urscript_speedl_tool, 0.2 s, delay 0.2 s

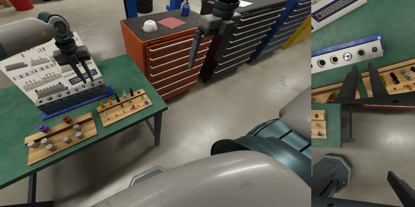R 211 295 446, 0 100 0, 92 0 39, 128. L -361 426 473, 0 100 0, 92 0 39, 26. Base. Camera 583, 0 80 59, 100 0 0

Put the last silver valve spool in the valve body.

speedl(in_tool([0.000, 0.000, 0.000, 0.00, 0.00, 0.00]), a=5) # right
rq_move(0) # right
speedl(in_tool([-0.112, 0.204, 0.044, 0.00, 0.00, 0.00]), a=5) # left
rq_move(202) # left
set_base([0.000, 0.000, 0.00])
